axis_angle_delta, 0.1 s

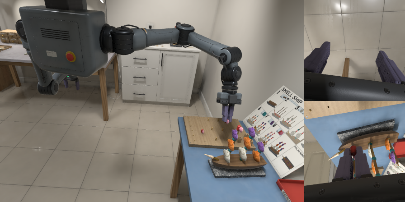R -4 -766 948, -41 -11 -91, 26 -96 0, 11. L 415 369 710, 0 0 -100, 0 100 0, 94. Base. Camera -758 -571 1430, 84 18 -51, 25 -97 6

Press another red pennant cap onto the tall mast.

right position: -3.2 -2.4 3.0; rotation: 0.00 0.00 1.00 1.0; gripper: 0.0
left position: 0.0 0.0 0.0
base: 0.0 0.0 0.0
